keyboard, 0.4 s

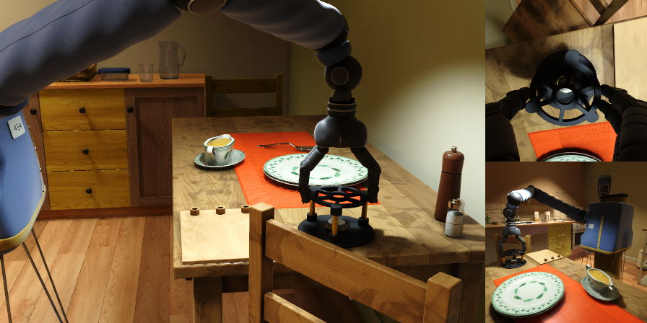R 212 411 1131, 1 100 0, -99 1 12, 121, tips 0 -75 177, 15 69 178, -15 69 178. Base. Camera 1254, 0 29 96, 100 -1 0

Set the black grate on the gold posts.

> w1 z12 thumb 0 -6 0 index 0 8 0 middle 0 8 0
